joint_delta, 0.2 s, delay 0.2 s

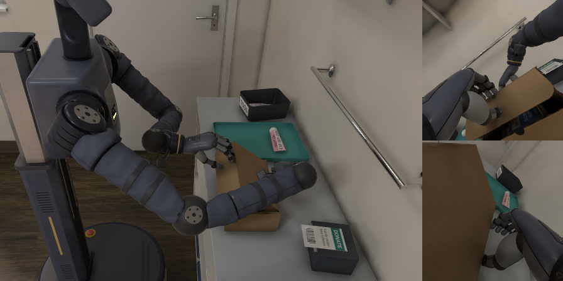R joints 57 29 -43 62 93 -79 -66, 627 -155 854, 2 17 -98, 13 98 17, 56, tips 15 11 124, 21 82 125, 4 82 125, -12 83 122, -28 84 109. L joints 44 -1 -85 114 -39 -99 70, 452 -132 948, 72 -9 -68, -68 9 -73, 27, tips 15 -26 124, 21 -67 126, 4 -67 125, -12 -68 122, -27 -70 109. Torso joints 642. Base. Camera 258 -911 1611, 15 79 -59, 99 -14 6

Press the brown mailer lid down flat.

R501499500498500500499499t500500500i500500500m500500500r500500500l500501500 L503505506477501526514522t501516500i500490500m500490500r500490500l500490500 B500500500
